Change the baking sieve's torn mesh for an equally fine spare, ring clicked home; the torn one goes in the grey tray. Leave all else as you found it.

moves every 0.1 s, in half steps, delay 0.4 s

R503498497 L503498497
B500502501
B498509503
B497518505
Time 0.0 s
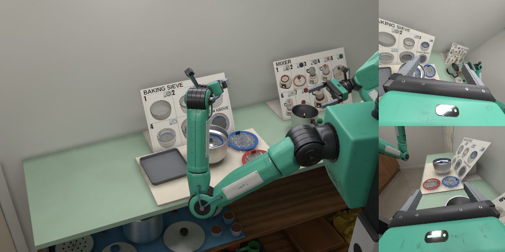C535 R635771691407524473470490595110e734805641 L518715627526531591590458488110e506785544

B495527508
B494535511
B492542514
B491548516
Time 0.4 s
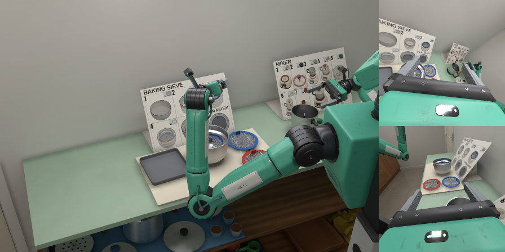C535 R632771691407523473470490595110e732805641 L516715626526531591590458489110e505785543

B489554518
B489559519
B488563520
B487565521
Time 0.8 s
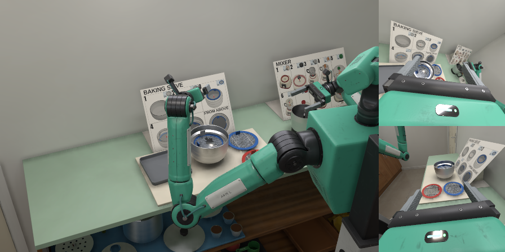C535 R611771684408524469466490594110e715805638 L497715614522531592590458492110e491785533

B487567522
B487567522
B487567522
B488565521
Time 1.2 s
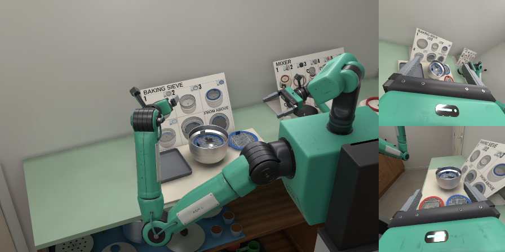C535 R573771669410524463460490591110e677805630 L463715592516531594590457499110e462785509

B488561520
B489557518
B490552517
B491545515
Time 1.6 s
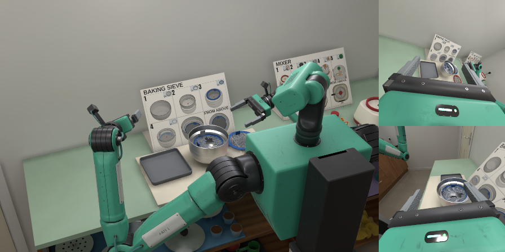C535 R536770652413524457454490588110e643805620 L433715568510531595590457505110e436785485

B493538513
R504498500 B495531510
B496523507
B497514504
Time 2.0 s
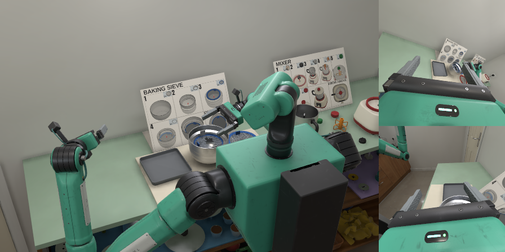C535 R512771639415524453450490586110e623805613 L412715550505531595590457509110e422785469

hold
hold
hold
hold
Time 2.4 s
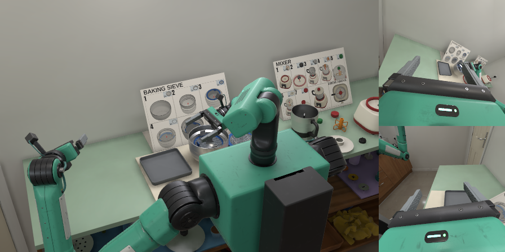C535 R497771630416524451447490584110e606805606 L400715538503531595590457511110e410785456

hold
hold
hold
hold
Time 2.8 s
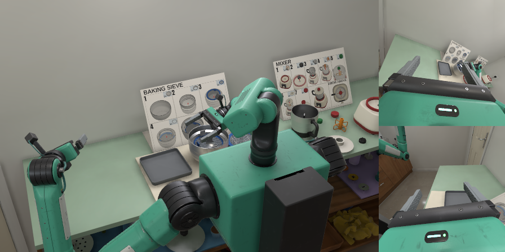C535 R498771630416524451448490585110e606805606 L401715539503531595590458511110e410785456

hold
hold
E498500
E483499
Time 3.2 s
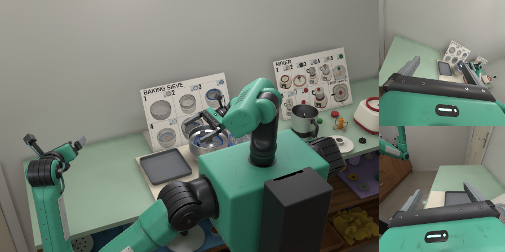C535 R497770630416524451447490584110e606805606 L400715538503531595590457511110e410785456

E454498
E420496
E391495
E373494
E370493
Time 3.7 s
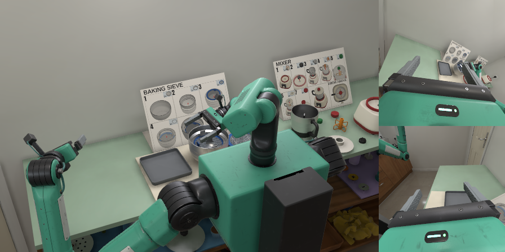C535 R497771630416524451447490584110e606805606 L400715538503531595590457511110e410785456

E382494
E409495
E445497
hold
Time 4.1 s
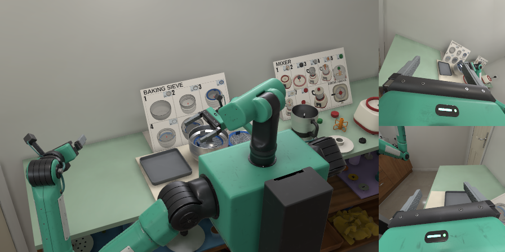C535 R497771630416524451447490584110e606805606 L400715538503531595590457511110e410785456

hold
hold
hold
hold
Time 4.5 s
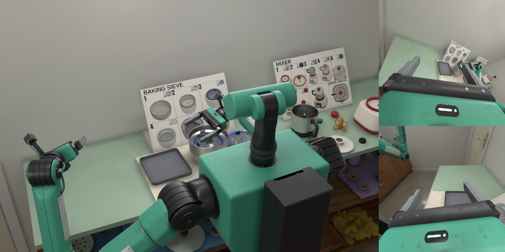C535 R497771630416524451447490584110e606805606 L400715538503531595590457511110e410785456

hold
R502494499508502502497 L502498499500500500460
R504490499519504505493 L502498499500500500460
R506486500535504509500 L504498499500500500460
R507482498548506512497 L504498499500500500460
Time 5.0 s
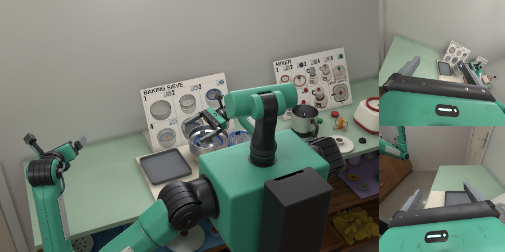C535 R497771630416524451447490584110e606805606 L400715538503531595590457511110e410785456

R509480498562506516500 L504496499500500500460
R510482501575504515500 L503496497500500500468
R510482501581502512500
R510482501586500512500
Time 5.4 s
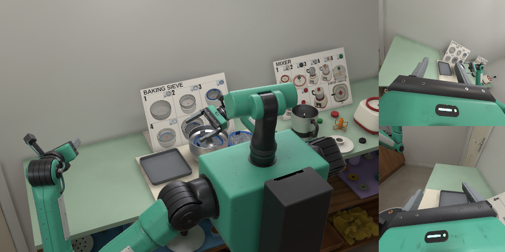C535 R497768630413529461452466581100e608804607 L400715538503531595590457511048e410785456

R512484501589498508500
R515486500590496504500
R515488498589494500500 L504498499
R515490498581492498500
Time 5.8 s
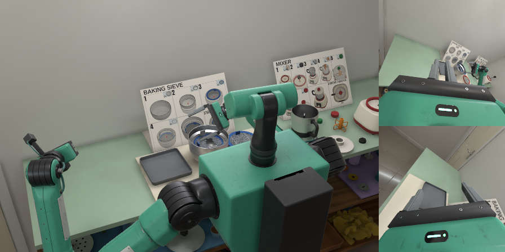C535 R499764630409537483459421546100e615803608 L400715538503531595590457511016e410785456

R511494499550494498500 Le497506522
R504498499517498498500 Le495516544
Le494516554
L502500500e494514556
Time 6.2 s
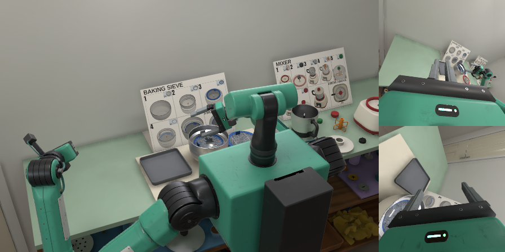C535 R501762630408540504460409492100e620800609 L400715538503531595590457511016e410785456

Le496512557
R504496499500500502500 Le495510559
Le497508561
Le497506559
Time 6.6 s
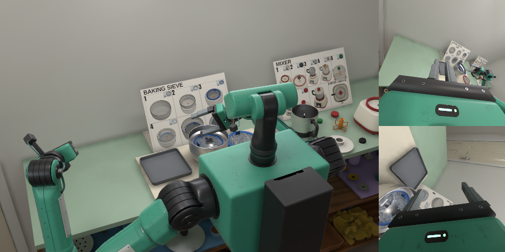C535 R502762630409540508459412478100e623799610 L400715538503531595590457511016e409788463

R507498498528496497500 L509496504500502502500
R511494497564492492500 L519494513499504504500e496492484
R516492496584488486500 L539488526497508505500e489478454
R517492496587486483500 L556484541496514507500e482468466
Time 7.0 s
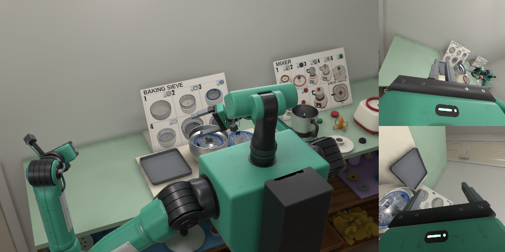C535 R502762630408539508460411478100e623799610 L400715538503531595590457511016e408790476

R519496499585486480500 L572482558495518511500e476458490
R518498501584486478500 L582480568493520513500
R519500499585486474500 L588480570493522513500
R518500494584484470500 L588482568495524513500
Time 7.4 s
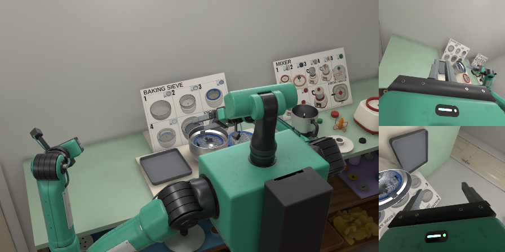C535 R505761630411539523457442431100e629793612 L407713544507533594592461507016e406786474

R518502494581484467500 L589486566495524513500e467428525
R517504496579486464500 L588490568493524513500e469426540
R517506498578486460500 L588494568493526513500e475426551
R517506498577488458500 L589498566495526513500e481440567
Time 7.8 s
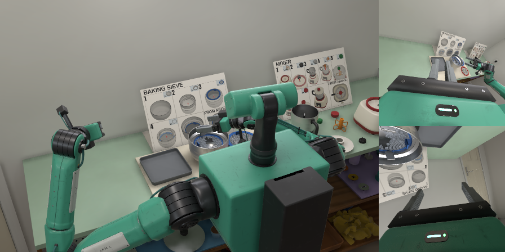C535 R508761630414536537459497409100e635788614 L423710558517540590595469496016e400776474

R517510498575488455500 L587504565494524515500
R516512500574488451500 L587508565492526515500
R516512500573490448500 L589516566492526515500
R516514500571492448500 L587524565492526515500
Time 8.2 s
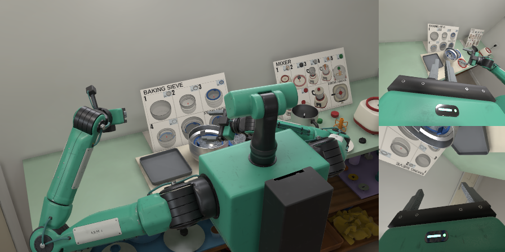C535 R511762629420533549478560423100e640779618 L441710573529548583595478480016e393759480

R515514500570494445500 L583530562492526515500
R515516500569496441500 L582536560492526515500
R514518502565498438500e472470522 L578544559492526515500
R514518503563500438500e468474521 L574550558493524513500
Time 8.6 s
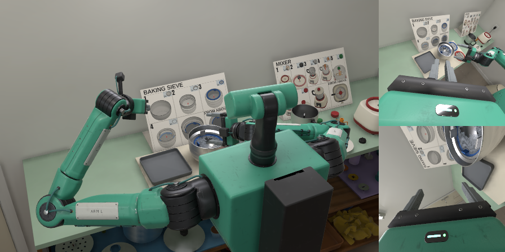C535 R515766630429529564517595475100e640770622 L462714590539558572591488461016e394752511

R512520503561502437500e462478521 L571556555493524513500
R512522503558506436500e455480522 L567562552492524515500
R509522504551508439500 L563566551492522515500
R509524504545508443500 L561570551493522513500
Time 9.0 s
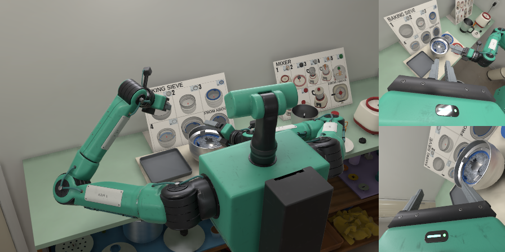C535 R517769630438524575554582518100e636766626 L477722602544566561584493446016e400752527

R507526504537508452500 L558572550493522513500
R506528508529508460500 L554574549495522513500e550528548
R502530507522506470500 L552576546495522511500e551528544
R502532507513504481500 L550578546493522511500
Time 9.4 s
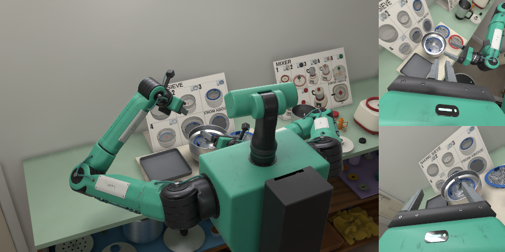C535 R520775632453515587586529541100e625761631 L493739616547575546572498431016e412757545

R500530506506502491500 L548580545493520513500
R499528506 L546582545495520513500
R499522506 L543580544495520513500
R499514504e498500500 L539578543493520511500
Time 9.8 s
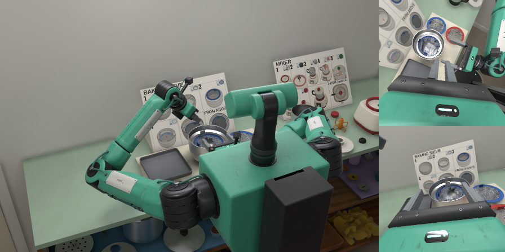C535 R520781634460509591592503540100e620761632 L503754626547581536561500420016e420761552

R500506500 L534566537496518509500
R499500498 L526552527496514507500
R499498498 L515530514499508506500
L507512506
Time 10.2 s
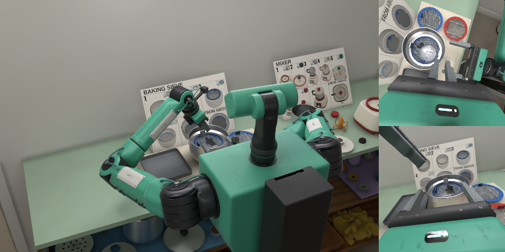C535 R520787635461508592592500539100e619764631 L513773637543587524547500412016e430764561

hold
L499498498
hold
hold
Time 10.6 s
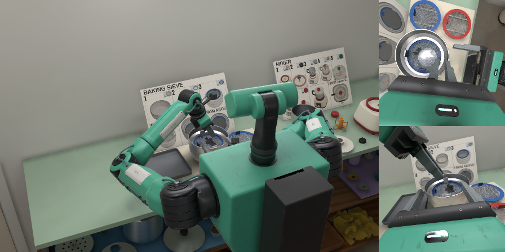C535 R520788636461509592592500539100e619763631 L518783643540590517539500408016e439765566

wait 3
R499496496 L499496496
hold
R499496496
hold
hold
R499502504 L502508499
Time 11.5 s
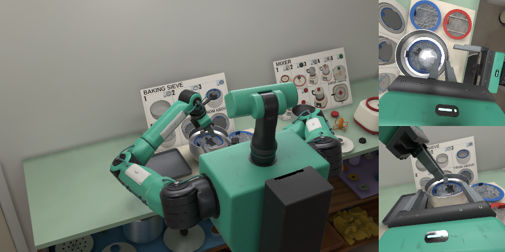C535 R520788635461509592592500539100e619763631 L518783643540590517539500408016e439765566

R499506512 L506520500
R500510525500502498500 L510534501
R500512531 L512546501498502500500
R498514531 L510550501
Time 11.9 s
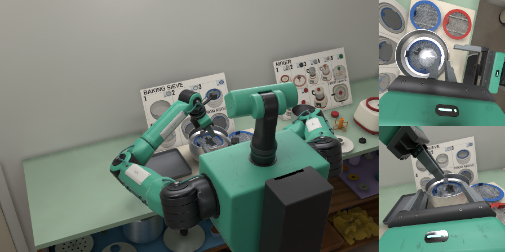C535 R520787635461509592592500539100e619763631 L518783643540590518539500408016e439765566

R496514524 L507548498
R497510512 L505540497
R499506504 L500530498
R498504500 L499518498
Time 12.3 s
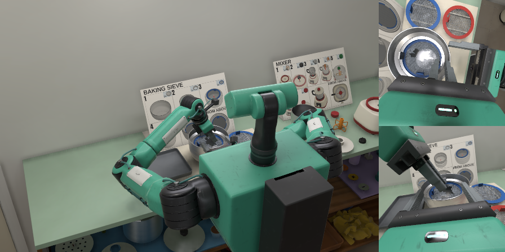C535 R520790641462509592592499538100e621763631 L520792643541590516538499408016e440768566

L499508498
R499498498 L500502498
hold
hold
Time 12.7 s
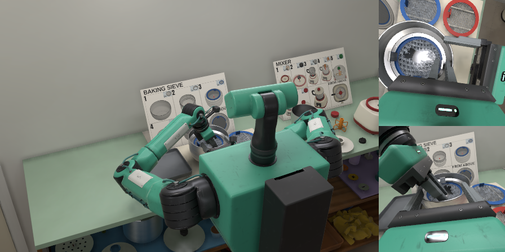C535 R519793645462509592592499538100e621763631 L521800643541590516538499408016e441773564

L499498498502500500484
hold
hold
hold
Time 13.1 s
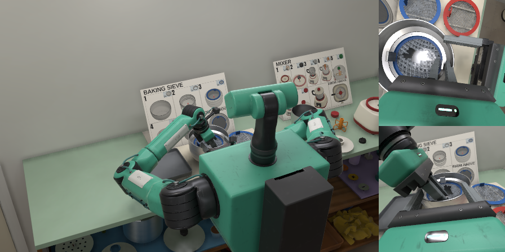C535 R519793645462509592592499539100e621763631 L521801644541590516538499408016e441773564

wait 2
L499494496
R499500498 L499488496
L500482498
R501502496 L500478498e507498506
R501504496 L500476498
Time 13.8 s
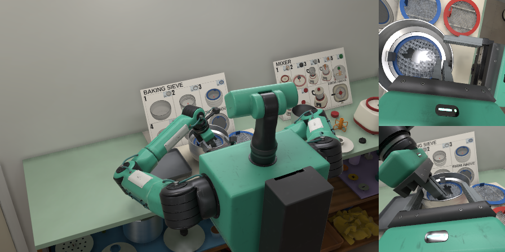C535 R519793645462509592592499539100e621763631 L521801643541590517538500408004e441773564

L499482498
hold
hold
L500498498
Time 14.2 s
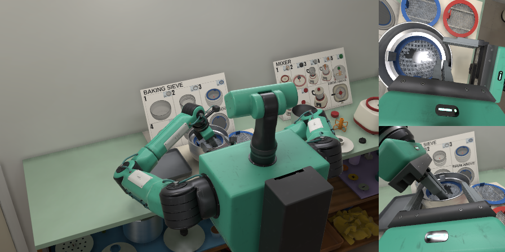C535 R519793645462509592592499539100e621764631 L521797643541590517538500408004e441773564

hold
hold
R499496498
R499494496
R503490488
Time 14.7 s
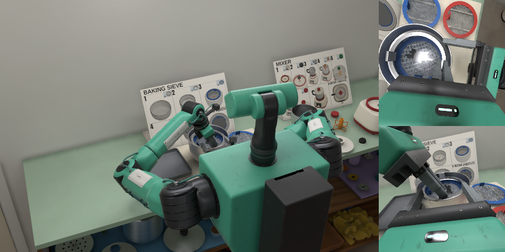C535 R519793645462509592592499539100e621764631 L521796644541590517538500408004e441772565

R507486479498500500500 L499494496
R512480468494500499500 L499480496
R516474461491500496500e503486503 L499466498
R513466464484500492500e502476507 L490456491
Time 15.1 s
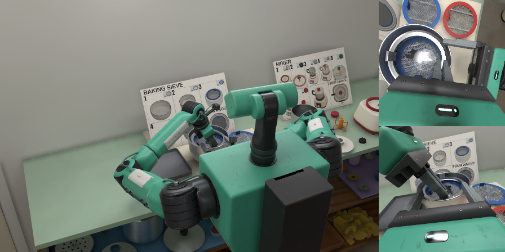C535 R519793644462509592592499539100e621764631 L521796644541590517538500408004e441772565

R507462473476500490460e502470509 L477450484500500500500
R497468489470500488460 L456458470
R489476503467500485460 L439470458
R478490515467500485460 L421482447
